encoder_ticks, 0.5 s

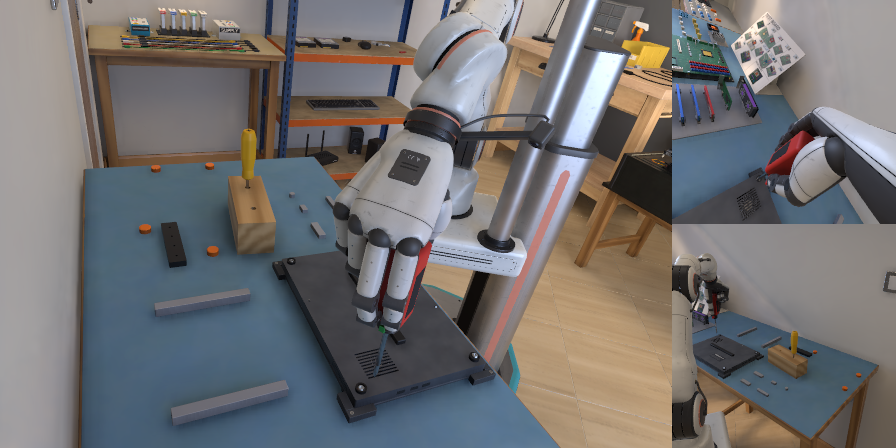R joints -76 23 75 -20 53 -2, 227 707 981, -2 1 -100, 38 92 1, 35, tips 24 36 177, 34 93 178, 9 92 177, -15 61 79, -31 59 72. Torso joints 356. Base. Camera 294 1148 1345, 3 -85 -52, -99 -11 13
1182,2309,2896,1821,2651,2024,35,24,36,177,34,93,178,9,92,177,-15,61,79,-31,59,72,356,0,0,2048

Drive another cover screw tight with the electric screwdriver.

1049,2194,3035,1595,2715,2374,20,24,81,160,31,72,171,8,71,168,-15,62,79,-30,59,72,356,0,0,2048
